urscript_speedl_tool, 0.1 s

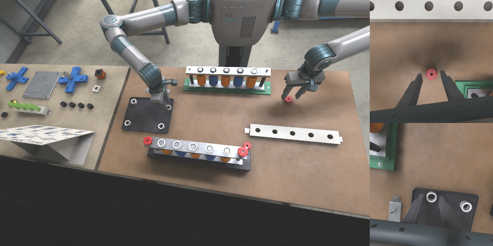R -227 799 451, 0 100 0, -16 0 -99, 43. L 390 800 446, 0 100 0, -100 0 1, 52. Base. Camera 844, -15 91 39, 99 16 0

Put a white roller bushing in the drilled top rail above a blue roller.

speedl(in_tool([0.002, 0.000, 0.050, 0.00, 0.00, 0.00]), a=5) # right
rq_move(170) # right
speedl(in_tool([0.000, 0.000, 0.000, 0.00, 0.00, 0.00]), a=5) # left
rq_move(152) # left
set_base([0.000, 0.000, 0.00])
